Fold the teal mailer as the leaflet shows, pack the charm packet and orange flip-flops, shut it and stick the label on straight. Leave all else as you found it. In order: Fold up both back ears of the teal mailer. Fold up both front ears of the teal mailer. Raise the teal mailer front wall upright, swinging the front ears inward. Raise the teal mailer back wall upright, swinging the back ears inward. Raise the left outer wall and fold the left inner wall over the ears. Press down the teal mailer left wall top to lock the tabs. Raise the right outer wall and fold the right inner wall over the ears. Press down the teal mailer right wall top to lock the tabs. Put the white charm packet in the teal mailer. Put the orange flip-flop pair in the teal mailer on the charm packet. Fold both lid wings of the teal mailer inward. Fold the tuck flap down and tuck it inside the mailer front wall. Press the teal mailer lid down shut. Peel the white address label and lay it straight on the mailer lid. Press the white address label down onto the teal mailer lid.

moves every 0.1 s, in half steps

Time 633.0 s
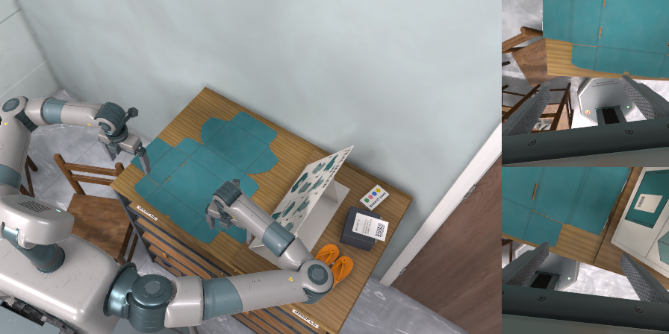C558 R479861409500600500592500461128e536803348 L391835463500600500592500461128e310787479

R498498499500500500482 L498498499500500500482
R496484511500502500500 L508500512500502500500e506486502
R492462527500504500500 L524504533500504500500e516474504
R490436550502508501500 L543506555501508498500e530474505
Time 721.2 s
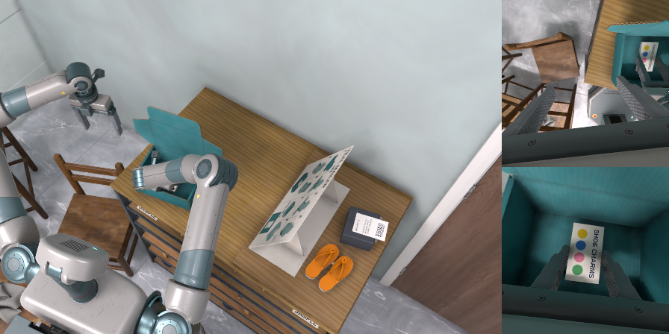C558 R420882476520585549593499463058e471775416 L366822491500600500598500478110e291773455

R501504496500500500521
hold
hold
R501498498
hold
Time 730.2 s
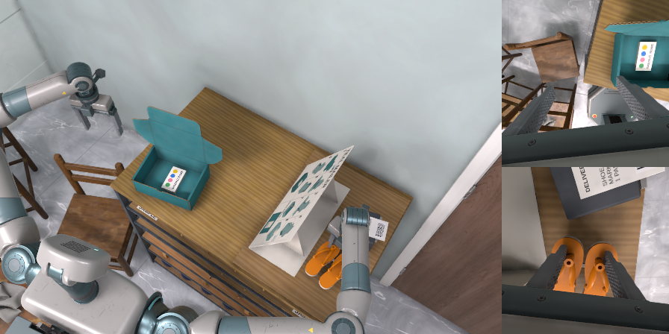C558 R572868394500600501570500429066e552797311 L367822491500600500598500478110e291773455

hold
hold
hold
R499496497
R499490497
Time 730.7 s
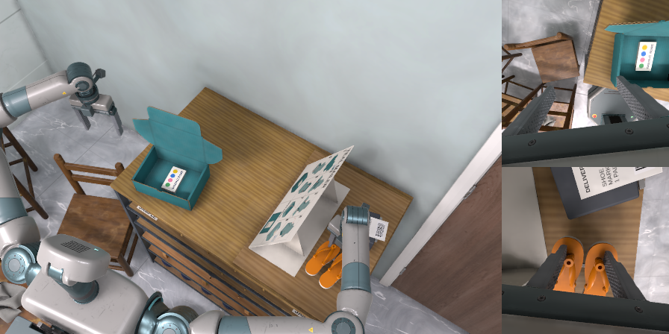C558 R572867394500600500570500429066e552796311 L367822491500600500598500478110e291773455

R503458497500492500500
R507420494500484500500
R507384492500476500500e494464504
R504366491500474500500e493456508
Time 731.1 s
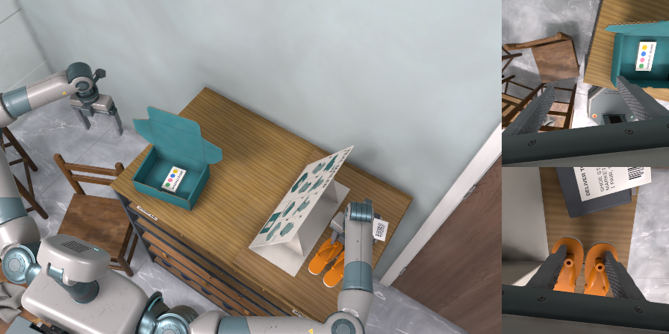C558 R573858394500600501575500434066e552794311 L367822491500600500598500478110e291773455

R497360490500474500500e491450512
R490358492502478501500
R479360498502482501500
R467362502
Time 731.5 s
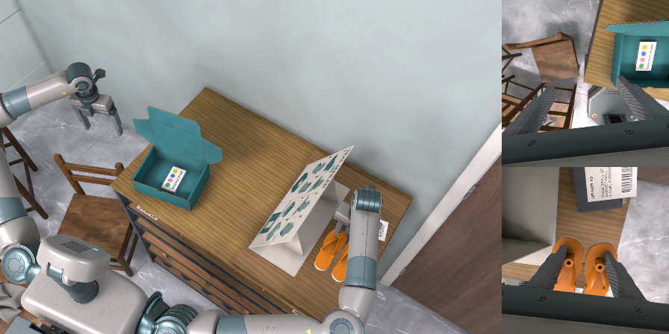C558 R572835393499600502583501445066e551787311 L367822491500600500598500478110e291773455

R452368514502498501500
R439376526502506501500e482438536
R425390540502516501500e479434543
R413406552502524501500e475432553
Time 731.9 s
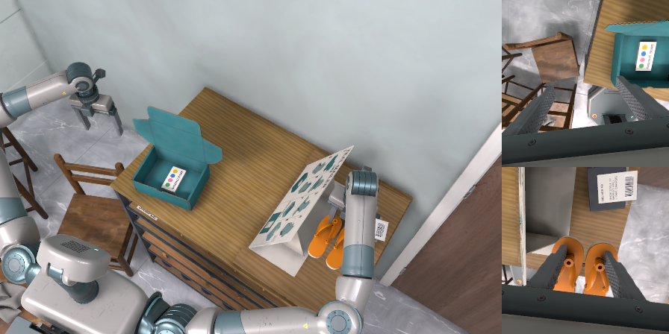C558 R564815396499600503583502444066e548777316 L367822491500600500598500478110e291773455

R401426563502532501500e475438559
R395446573502538501500e474444567
R389466577499542502500e473448571
R387486581499544502500e471454575
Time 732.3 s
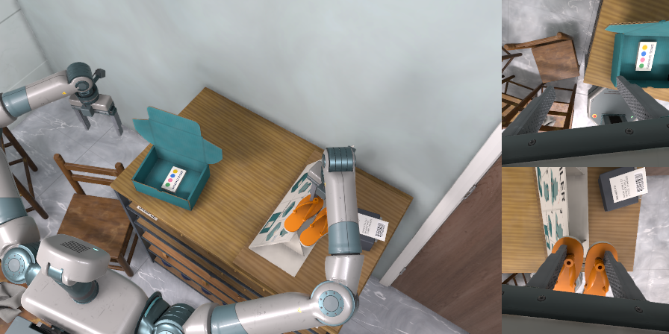C558 R550805406500600504572503430066e544767326 L367822491500600500598500478110e291773455

R386502578499544502500e471460575
R386516578499542502500e471468575
R386528574499540504500e471474575
R387538572499538504500e471480577
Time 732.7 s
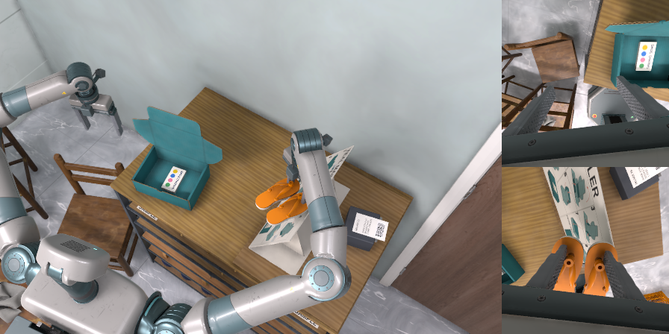C558 R532805419500600502553502415066e539761338 L367822491500600500598500478110e291773455

R387548566500536504500e471484575
R389554565501530503500e470488572
R390560558501522503500
R389562556501514503500
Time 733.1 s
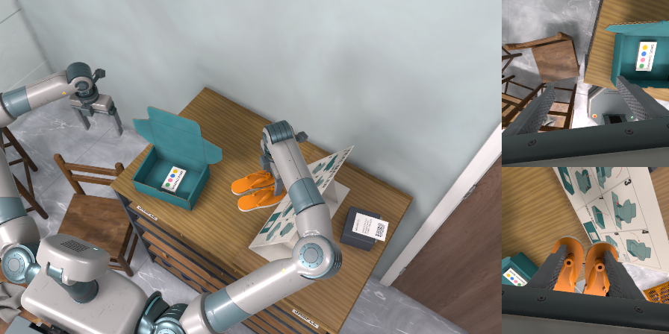C558 R513814431499600502535502406066e534758349 L367822491500600500598500478110e291773455

R387562553504504501500
R386562551504496501500e466502577
R383560547504488500500e462502577
R380556544504484500500e457500580
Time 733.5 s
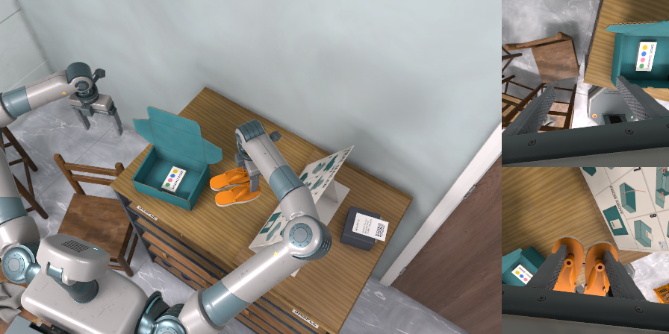C558 R493825441499600503533503406066e529758362 L367822491500600500598500478110e291773455

R375552540504484501500e451504582
R374548537502486501500e446504584
R374546537501492503500e439504586
R374544537501502503500
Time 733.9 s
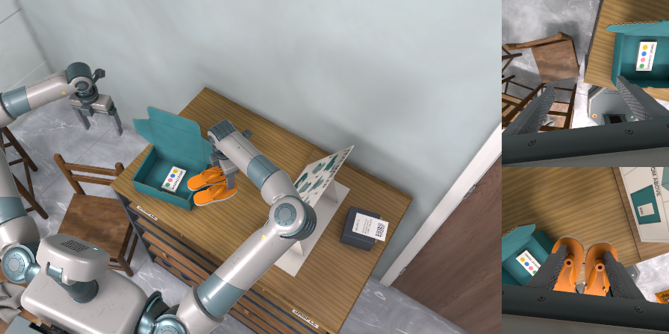C558 R472834448499600504541504409066e520758375 L366822491500600500598500478110e291773455

R375540540501514503500
R378538539499526502500
R390534541499536502500e415500577
R403532542501542503500
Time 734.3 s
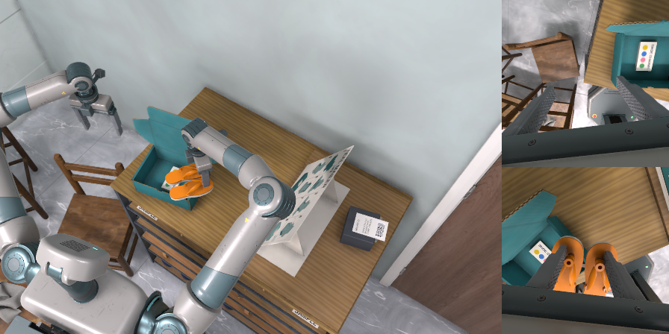C558 R452841455499600503530504405066e507758389 L366822491500600500598500478110e291773455

R420528540502546501500
R434522537502548501500
R446518535502550501500
R455516534502550501500
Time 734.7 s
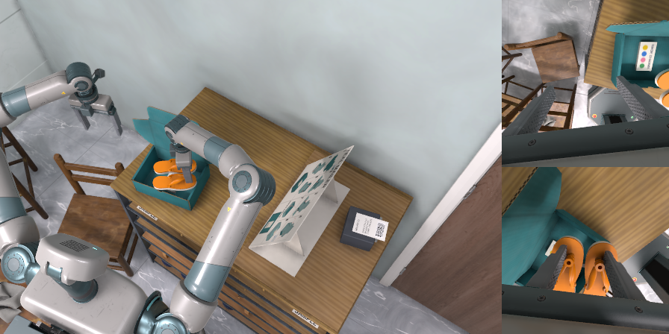C558 R441845461500600504507504400066e495758397 L366822491500600500598500478110e291773455

R460514532504548500500
R464514531503548499500e442498529
R468518528503546499500
R471528525503544499500
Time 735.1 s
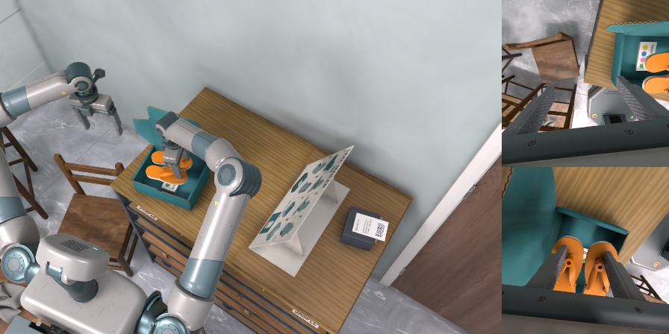C558 R433848468502600505476505403066e486757402 L366822491500600500598500478110e291773455

R481562516503530499500
R490594509502516501500
R497610501
R501608498
